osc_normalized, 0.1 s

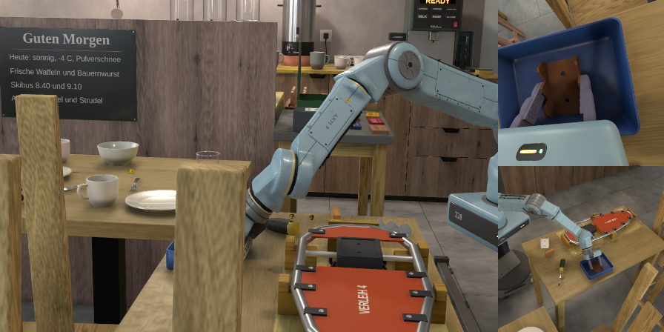R 803 137 14, 63 -30 -71, -42 -91 1, 55. Base. Camera 1077 1417 445, -25 -95 -21, -97 25 2

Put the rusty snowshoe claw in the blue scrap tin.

[0.000, 0.000, 0.000, 0.002, -0.006, -0.007, -0.26, 0.000, 0.000, 0.000]
